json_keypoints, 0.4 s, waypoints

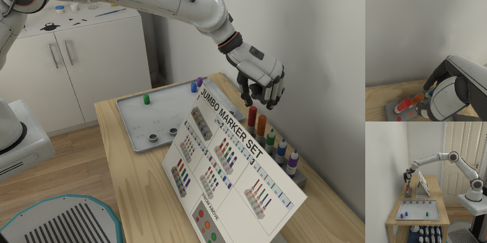R 706 -467 198, 4 -1 -100, 50 -86 3, 21, tips 21 37 177, 21 96 178, 9 62 105, -14 57 94, -30 55 85. Base. Camera 130 -900 715, 44 63 -64, 79 -61 -6
{"arm": {"points": [700.4, -465.7, 317.6, 695.3, -449.9, 197.0, 715.7, -485.0, 198.4], "thumb": [21.0, 37.0, 177.0], "index": [21.3, 96.2, 178.0], "middle": [9.0, 61.8, 105.2], "ring": [-13.9, 57.3, 94.1], "little": [-30.5, 55.4, 85.0]}, "base": [0.0, 0.0, 0.000]}

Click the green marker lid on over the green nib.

{"arm": {"points": [680.4, -386.5, 359.2, 673.8, -370.1, 238.8, 694.8, -404.6, 239.7], "thumb": [21.2, 37.1, 177.0], "index": [21.8, 95.5, 177.8], "middle": [8.9, 61.9, 105.5], "ring": [-13.9, 57.4, 93.4], "little": [-30.2, 55.4, 85.1]}}
